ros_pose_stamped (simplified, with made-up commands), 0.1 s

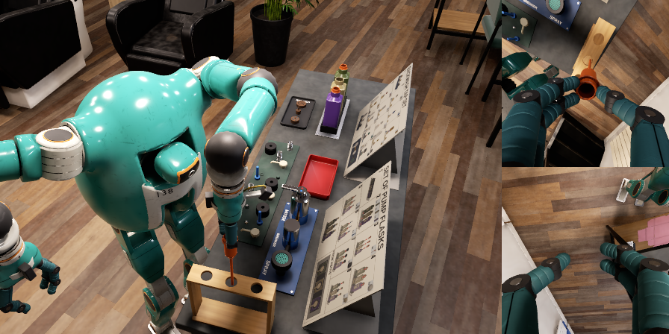R 269 -434 1092, 0 0 -100, -26 97 0, 36, tips 0 -27 145, 12 26 147, -12 26 147. L 467 -86 1167, -5 2 -100, 81 -58 -5, 19, tips 0 21 145, 12 -15 146, -12 -14 146. Base. Camera 886 -429 1866, -52 51 -69, 69 72 0
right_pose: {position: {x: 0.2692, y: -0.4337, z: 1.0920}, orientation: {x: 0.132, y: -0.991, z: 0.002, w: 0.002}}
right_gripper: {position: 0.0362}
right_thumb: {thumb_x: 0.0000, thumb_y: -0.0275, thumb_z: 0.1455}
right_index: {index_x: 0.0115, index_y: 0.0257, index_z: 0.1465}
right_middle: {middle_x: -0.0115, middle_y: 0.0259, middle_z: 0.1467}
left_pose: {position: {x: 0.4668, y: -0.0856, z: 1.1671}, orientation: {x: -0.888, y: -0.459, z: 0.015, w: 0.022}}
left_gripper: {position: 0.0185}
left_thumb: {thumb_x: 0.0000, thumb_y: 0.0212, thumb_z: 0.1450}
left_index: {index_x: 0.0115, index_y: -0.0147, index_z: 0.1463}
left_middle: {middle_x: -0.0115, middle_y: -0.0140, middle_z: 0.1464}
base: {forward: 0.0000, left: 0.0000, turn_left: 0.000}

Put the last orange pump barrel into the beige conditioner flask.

right_pose: {position: {x: 0.2693, y: -0.4340, z: 1.0920}, orientation: {x: 0.132, y: -0.991, z: 0.002, w: 0.002}}
right_gripper: {position: 0.0359}
right_thumb: {thumb_x: 0.0000, thumb_y: -0.0273, thumb_z: 0.1455}
right_index: {index_x: 0.0115, index_y: 0.0258, index_z: 0.1465}
right_middle: {middle_x: -0.0115, middle_y: 0.0261, middle_z: 0.1466}
left_pose: {position: {x: 0.4653, y: -0.0798, z: 1.2071}, orientation: {x: -0.894, y: -0.447, z: 0.012, w: 0.027}}
left_gripper: {position: 0.0036}
left_thumb: {thumb_x: 0.0000, thumb_y: 0.0147, thumb_z: 0.1432}
left_index: {index_x: 0.0115, index_y: -0.0084, index_z: 0.1441}
left_middle: {middle_x: -0.0115, middle_y: -0.0086, middle_z: 0.1447}
base: {forward: -0.0001, left: 0.0001, turn_left: 0.000}
